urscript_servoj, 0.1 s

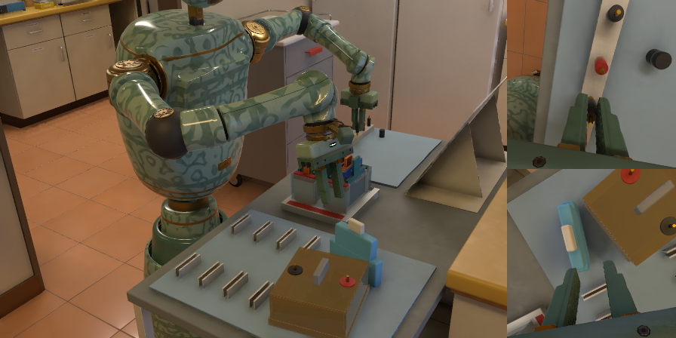R joints 97 36 -78 90 -145 116 29, 599 -208 190, 23 -8 -97, -28 -96 1, 27. L joints 71 96 -81 118 107 -83 -44, 344 477 55, 0 0 -100, 100 -2 0, 11. Torso joints 261. Base. Camera 1043 -1094 725, -53 73 -43, 82 57 -5
servoj([1.6924, 0.6327, -1.3638, 1.5707, -2.5384, 2.0291, 0.5072]) # right
rq_move(192) # right
servoj([1.2347, 1.6833, -1.4149, 2.0569, 1.8591, -1.4476, -0.7690]) # left
rq_move(231) # left
set_torso([0.261])
set_base([0.000, 0.000, 0.0000])

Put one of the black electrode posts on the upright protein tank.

servoj([1.6920, 0.6326, -1.3636, 1.5699, -2.5382, 2.0285, 0.5067]) # right
servoj([1.2660, 1.7031, -1.3290, 2.1051, 1.9645, -1.5819, -0.6983]) # left
rq_move(255) # left
set_base([0.000, 0.000, -0.0001])
